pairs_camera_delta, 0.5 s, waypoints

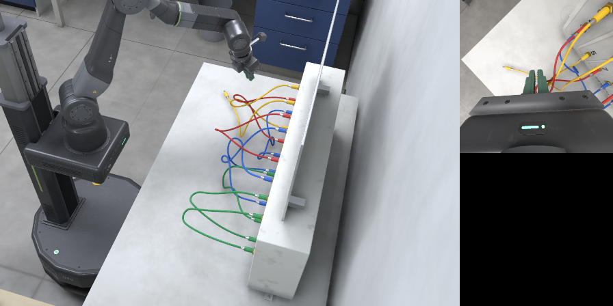R 72 -279 1787, 22 44 87, 64 61 -47, 4. Base. Camera 2190, 6 -65 -76

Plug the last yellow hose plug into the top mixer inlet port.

position x=-76 y=-23 z=+88 rotation rx=+2.9 ry=-24.3 rz=-28.6 grip=+3 | base forward=+0 left=+0 turn_left=+0.0
